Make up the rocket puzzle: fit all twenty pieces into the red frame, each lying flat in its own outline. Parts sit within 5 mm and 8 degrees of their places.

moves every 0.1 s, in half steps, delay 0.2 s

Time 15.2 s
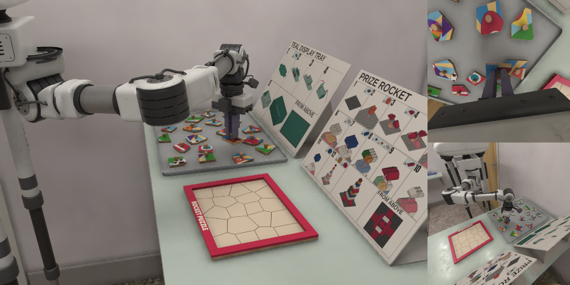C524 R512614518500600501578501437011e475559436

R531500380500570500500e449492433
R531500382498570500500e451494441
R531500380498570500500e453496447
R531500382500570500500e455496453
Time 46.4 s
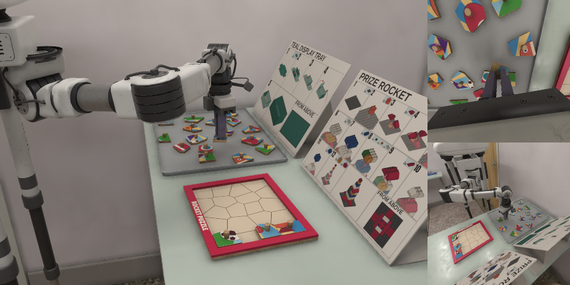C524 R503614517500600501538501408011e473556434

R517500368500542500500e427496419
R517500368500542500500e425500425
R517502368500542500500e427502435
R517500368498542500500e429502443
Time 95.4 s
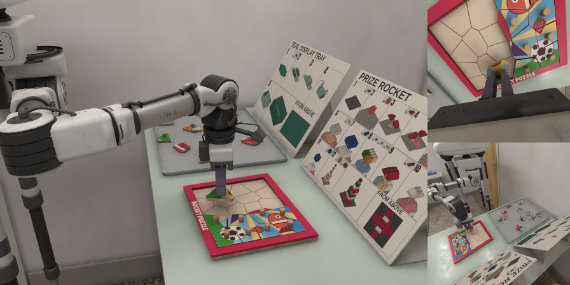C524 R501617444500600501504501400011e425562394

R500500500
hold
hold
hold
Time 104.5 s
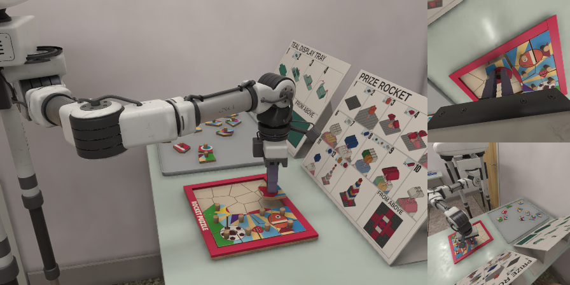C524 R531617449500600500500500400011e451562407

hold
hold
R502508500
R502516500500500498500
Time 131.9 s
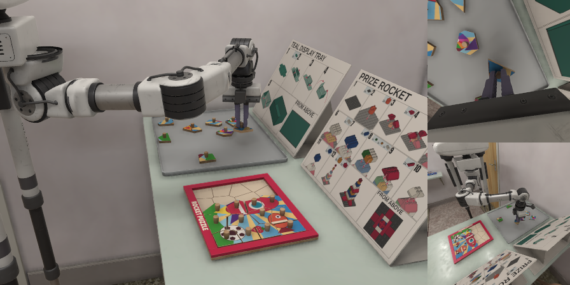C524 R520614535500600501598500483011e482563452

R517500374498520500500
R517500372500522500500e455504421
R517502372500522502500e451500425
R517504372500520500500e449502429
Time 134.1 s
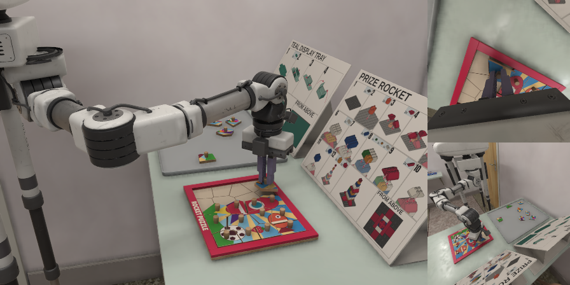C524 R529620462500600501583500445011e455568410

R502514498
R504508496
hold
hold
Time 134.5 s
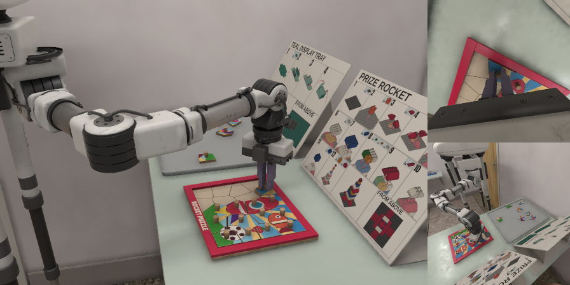C524 R530624462500600501583500445011e454570410

hold
R500502500498500500513
hold
hold
hold
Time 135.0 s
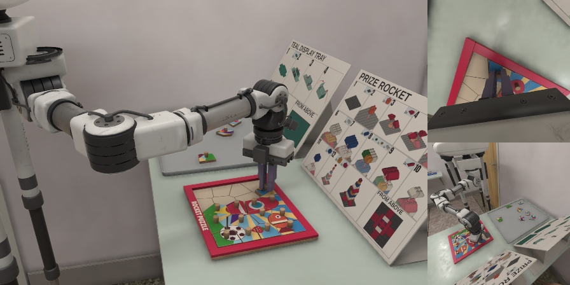C524 R530624461500600501583500445011e455570410

hold
hold
hold
hold
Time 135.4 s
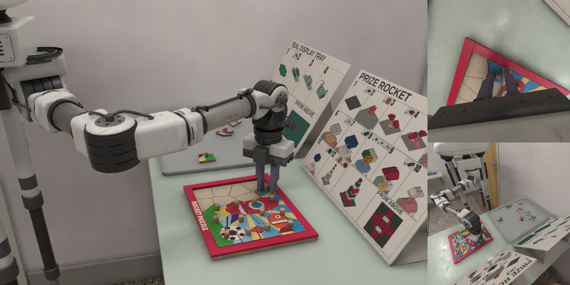C524 R530624461500600500583500445024e455570411

R500480500e500484498
R498462502
R492454512500498500500
R480464524500494500500
R466472544500488500500
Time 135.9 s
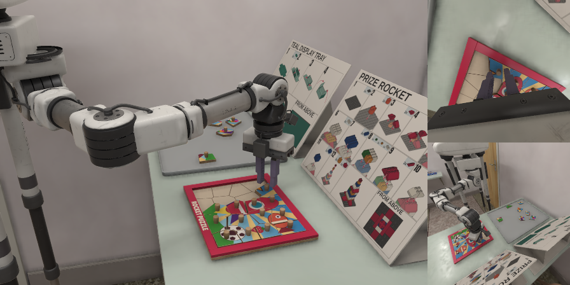C524 R530619461500600500583500445024e455567411

R449480559500484500500e496486498
R435490579500480500500e502490502
R425494589502476500500e508494508
R421496597502474500500e514496512
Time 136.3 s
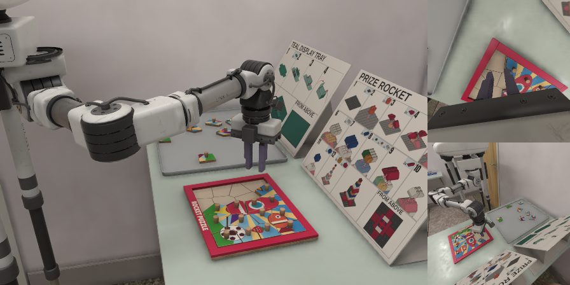C524 R522614471501600500588499452024e455564411

R419502597500476502500
R419500599500476502500
R419500597500474502500
R419500597502474500500e538494542
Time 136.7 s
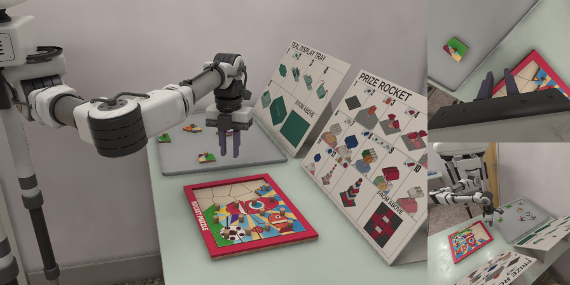C524 R506614490501600500595499467024e457563413

R419500597502474500500
R419500597502476502500
R419500597500476502500
R419504597500474502500e551492575
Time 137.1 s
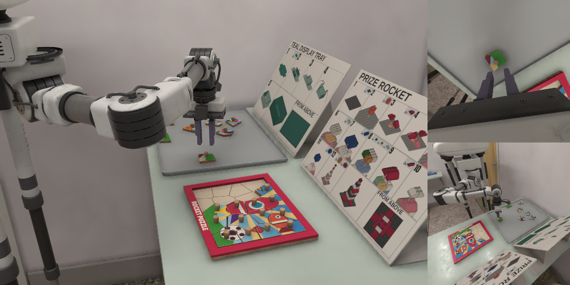C524 R490614509501600500599499485024e465563421

R419506597500474500500
R419508597502474500500
R421512595502476500500
R429516585502478502500e537504594
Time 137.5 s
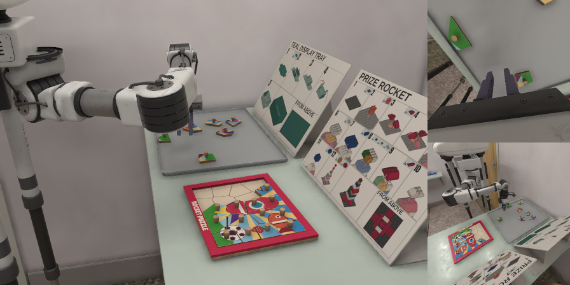C524 R474614529500600500600500502024e475562436

R439516571500482502500e527498588
R453514553500486500500
R468512536500490500500
R486504518
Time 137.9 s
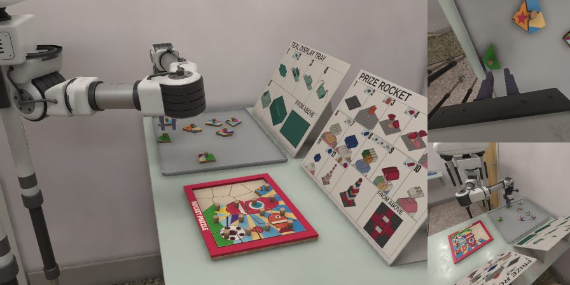C524 R460618545500600500599500516024e483562455

hold
hold
R500500500
hold
R500506500
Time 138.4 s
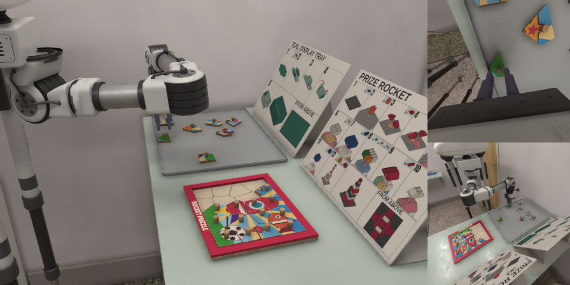C524 R457619548500600500598500520024e484563461

R500516500500498500500
R498524500
R498526502
R500522500
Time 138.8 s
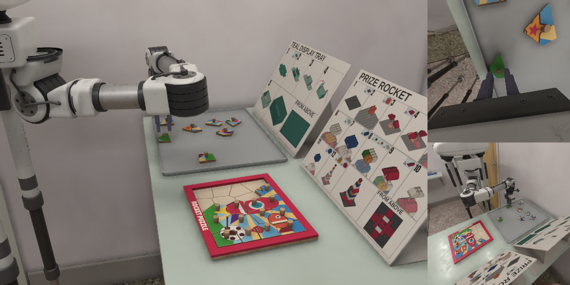C524 R457621548500600500598500520024e484563461

R500516500
R500510500
R500506500
hold
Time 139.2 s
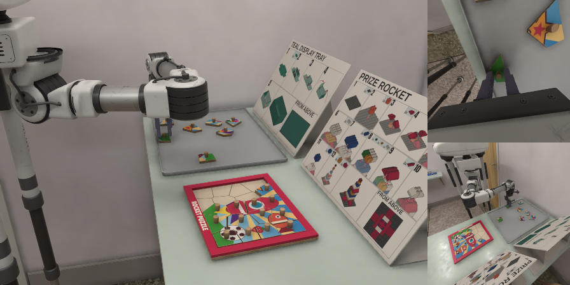C524 R457625548500600500598500520024e485566462

hold
R500500500500500500476
hold
hold
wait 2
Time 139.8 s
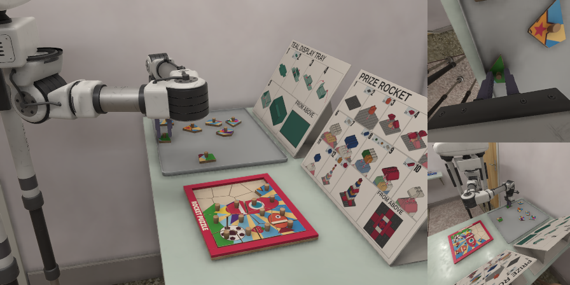C524 R457625548500600500598500520024e485566462

hold
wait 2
R500478500
R500458498500502500500
R504450492500508500500
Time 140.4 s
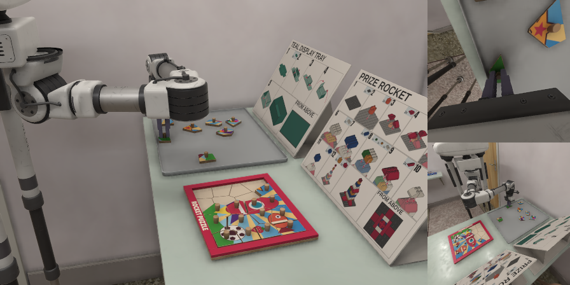C524 R457625548500600500598500520011e485566462

R506458482500518500500e494472478
R512468466500530500500
R517478452500542500500
R523488438500556500500
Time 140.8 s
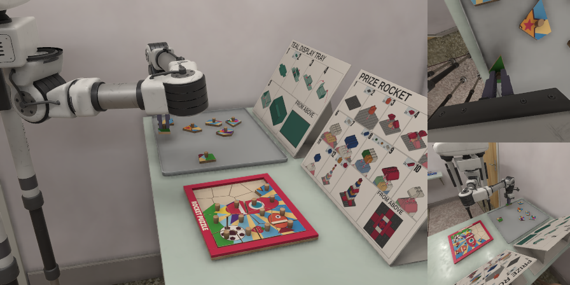C524 R458616546500600500599500512011e484562460

R527494430500566500500
R529498426500568500500e465490410
R529498424500568500500
R529500424500570500500
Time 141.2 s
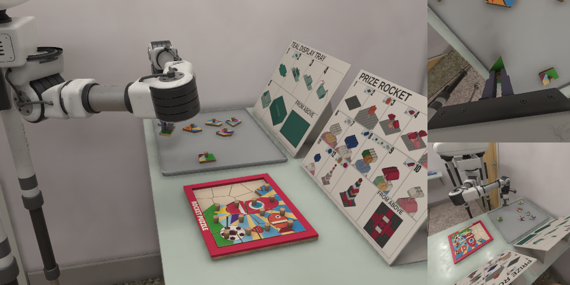C524 R463614534500600501596500473011e480560446

R527500424500570502500
R527500424500570502500
R529500424500568500500e445494429
R529500424500568500500e441488433
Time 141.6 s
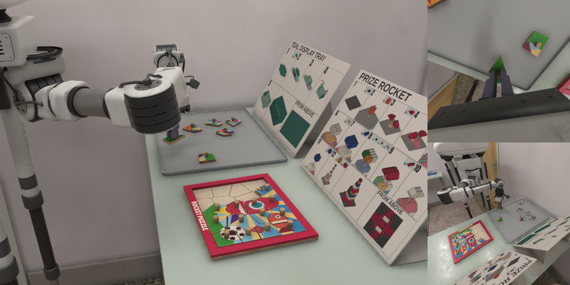C524 R468614519500600501573501432011e471559429

R527500424500570500500
R527500424500570500500
R527500424498568500500
R529500424498568500500
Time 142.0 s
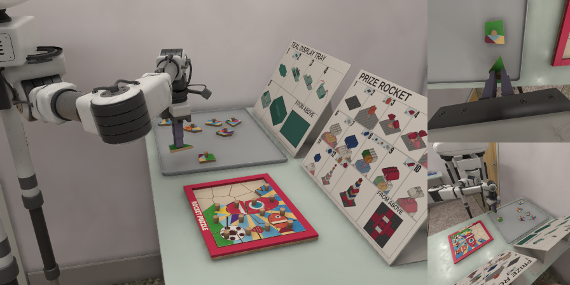C524 R474614503500600501532501405011e459558415

R529500424500570500500e438490457
R529500424500570500500e438490459
R527500424500570500500e440488465
R527500424500568500500
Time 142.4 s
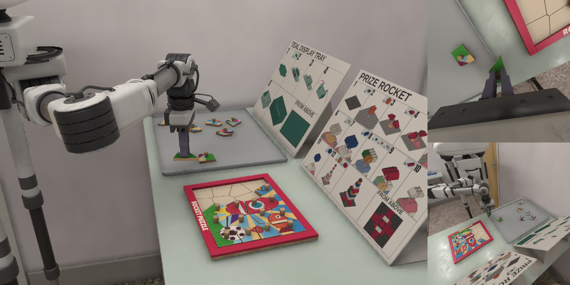C524 R479614488500600501485501401011e446558405

R527500424500568500500
R527502424498568500500
R529504424498570500500
R529506424500570500500e458496484
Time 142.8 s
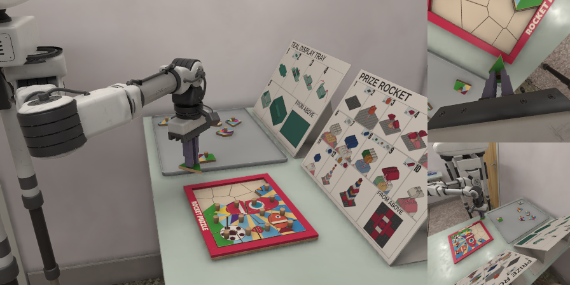C524 R485614473500600501441501419011e435557398

R527508426500568500500e460492486
R523512432500560500500
R521512444498552500500
R516510458500538500500
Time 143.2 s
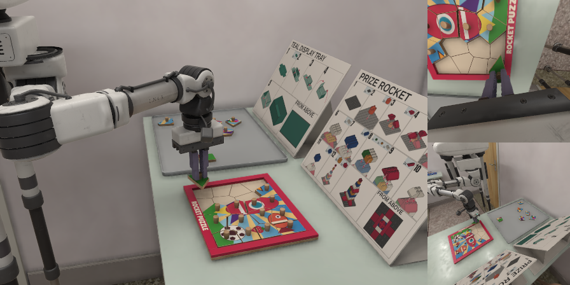C524 R490615458500600500410500456011e426556395

R510508472500526500500
R504506486500514500500
R502502496
hold
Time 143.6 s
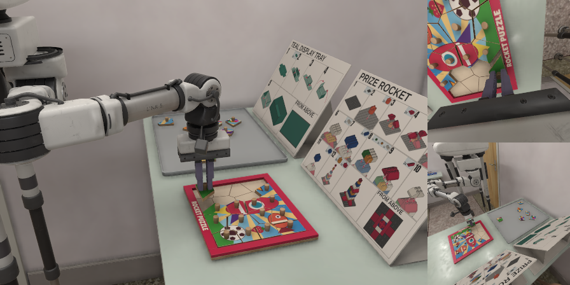C524 R493617450500600500402500479011e422557394

hold
hold
R498508498500498500500
R498516496
R498522496
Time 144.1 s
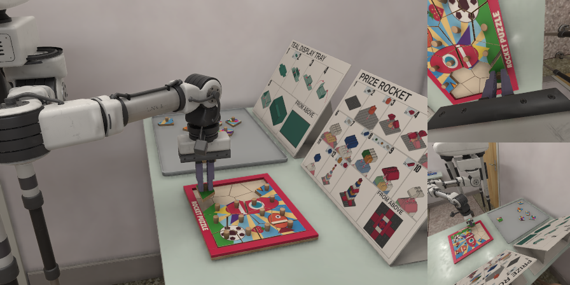C524 R493617450500600500402500480011e422557394

R500522498
R500522500
R500520500
R498516498e496500498
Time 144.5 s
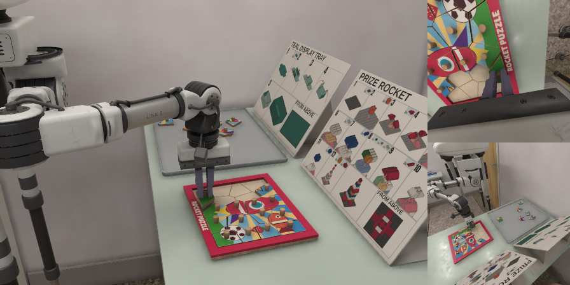C524 R493621450500600500402500479011e422559393

R498510496
R498504496
hold
hold
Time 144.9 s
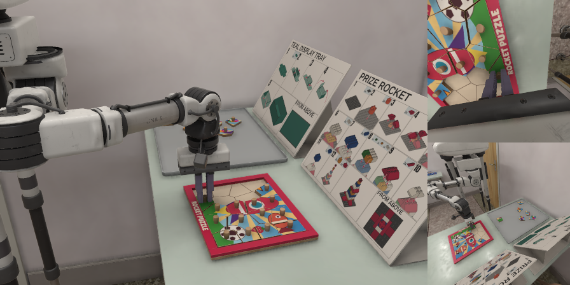C524 R493624449500600500402500479011e422559393

R500500498500500500513
hold
hold
hold
hold
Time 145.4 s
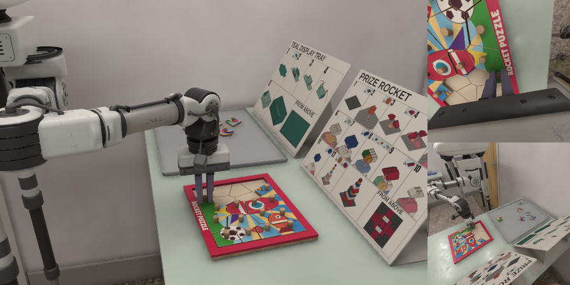C524 R493624449500600500402500479019e421560393

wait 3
R500482502
R500464504
R500456514
R500462530500498500500
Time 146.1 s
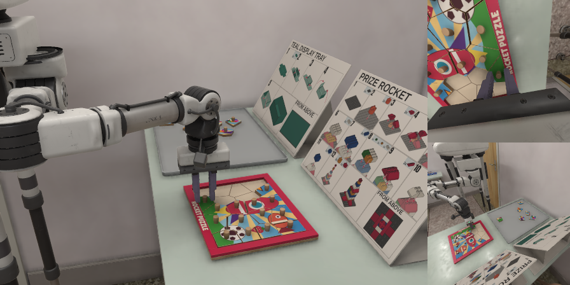C524 R492622449500600500402500479024e421559393

R499472556
R499480578e550480521
R499490600500498500500e570484531
R499494614e584488541
